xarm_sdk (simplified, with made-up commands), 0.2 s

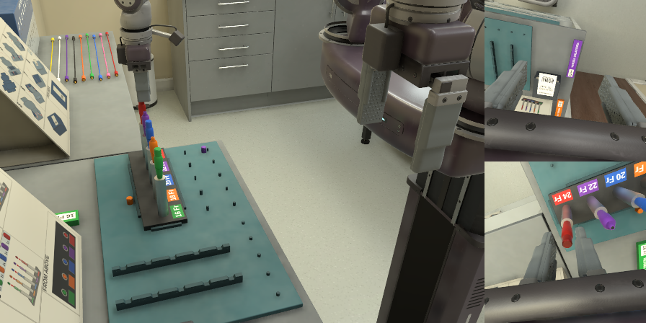R 468 -388 192, -1 0 -100, 15 99 0, 28. L 270 274 406, 0 1 -100, 0 100 1, 94. Base. Camera 556 636 644, -26 -80 -54, -95 30 1
right.set_servo_cartesian([468.1, -387.8, 191.6, -180.0, -0.4, 171.5])
right.set_gripper_position(249)
left.set_servo_cartesian([269.9, 274.1, 406.4, 179.5, -0.1, 180.0])
left.set_gripper_position(850)
base.move(0.0, 0.0, 0.0)

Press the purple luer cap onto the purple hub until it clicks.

right.set_servo_cartesian([439.6, -387.6, 178.9, -180.0, -0.4, 176.0])
left.set_servo_cartesian([268.7, 274.9, 406.4, 179.6, 0.0, 180.0])
base.move(-0.1, 0.0, 0.0)
